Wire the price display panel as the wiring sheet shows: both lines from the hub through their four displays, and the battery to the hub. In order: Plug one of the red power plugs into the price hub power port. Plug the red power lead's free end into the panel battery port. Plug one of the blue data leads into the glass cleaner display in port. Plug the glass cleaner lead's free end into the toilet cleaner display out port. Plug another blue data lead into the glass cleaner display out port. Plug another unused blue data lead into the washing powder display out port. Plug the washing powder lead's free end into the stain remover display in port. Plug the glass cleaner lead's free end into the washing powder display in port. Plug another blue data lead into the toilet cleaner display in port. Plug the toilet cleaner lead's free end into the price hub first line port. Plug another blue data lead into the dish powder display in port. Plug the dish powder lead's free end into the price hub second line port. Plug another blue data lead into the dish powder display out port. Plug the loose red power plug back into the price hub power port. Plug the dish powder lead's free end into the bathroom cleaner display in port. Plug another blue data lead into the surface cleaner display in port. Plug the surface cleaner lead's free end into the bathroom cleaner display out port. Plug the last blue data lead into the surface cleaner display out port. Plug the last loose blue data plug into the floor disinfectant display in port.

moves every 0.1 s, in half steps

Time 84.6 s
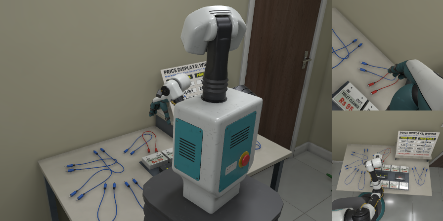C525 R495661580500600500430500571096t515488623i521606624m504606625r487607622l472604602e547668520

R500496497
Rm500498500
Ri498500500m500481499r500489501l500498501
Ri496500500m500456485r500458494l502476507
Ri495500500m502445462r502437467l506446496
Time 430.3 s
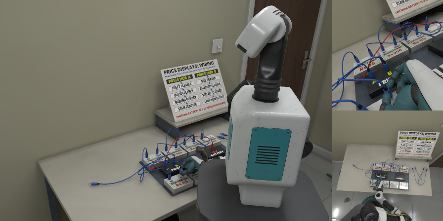C525 R518710545421561510513500599002t517535607i519558607m507545562r490543556l478542550e625652511

hold
hold
Rt501506498i501494497
Rt501507497i501493496
Rt500509496i501492495
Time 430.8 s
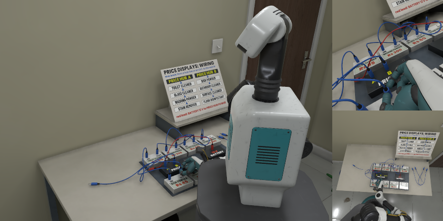C525 R518710545422561510513500599002t517535607i519558607m507545562r490543556l478542550e624652511

R498500499498500493500t502515492i503486492m500499501r500500501l500499501
R498500499492500484500t503523485i505480485
R498500499492500478500t504526482i506477482
R498504499494500475500
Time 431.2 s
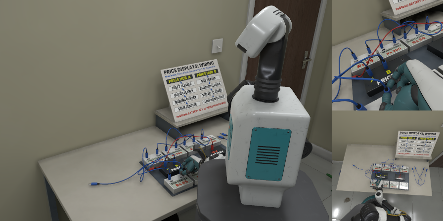C525 R518710545427568508513503599001t518535607i518558607m507544563r490543557l478541551e624652511

R500508497496500479500r500500499
R501512496m500501499
R501514496t502526481
R504520495
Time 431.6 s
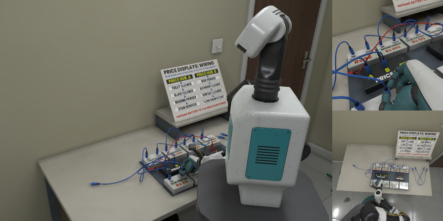C525 R519712545433574507513503599001t519535607i519558607m507545563r490543556l478541551e623654509

R502526497
R502530497i505477485
R500524497
R501524496
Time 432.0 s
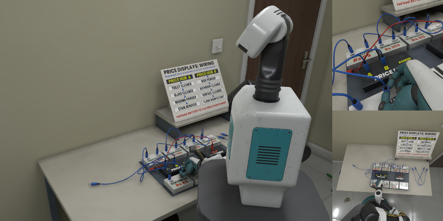C525 R519714545433574507513503599002t520535606i519558606m507545562r490543556l478541551e622655508

hold
R498518496
hold
R497518498
R496514499
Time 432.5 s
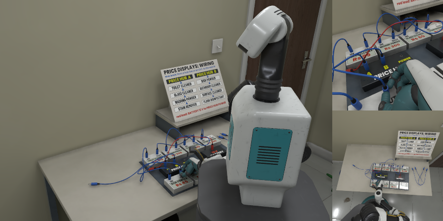C525 R519714545433574507513503599001t520535606i519558606m507545562r490543556l478541551e622655508

R496506499
R496500499
R496496499
R496496499
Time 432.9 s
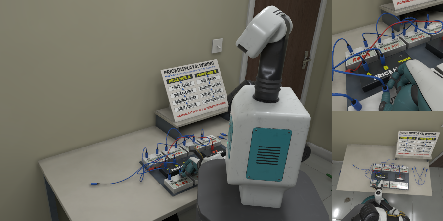C525 R519714545434575506514504599001t519535607i519557607m507545562r490543556l478541551e622655509

R494496498t502526480i505477483
Rt501515491i503487492
Rt501500500i500499500
Rt500498500i500502500
Rt500495501i499504500
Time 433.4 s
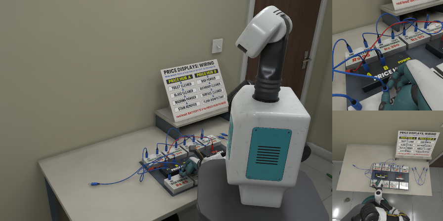C525 R519714545434575506514503599002t519534607i518558608m507545562r490543556l478541551e622655508

Rt499494500i499507500m500499503r500499502l500500501
Rm500499506r500497503l501499504
Rt499498499i500503500r500498506l500499503
Rt499500499m500500506r500499504l501498505
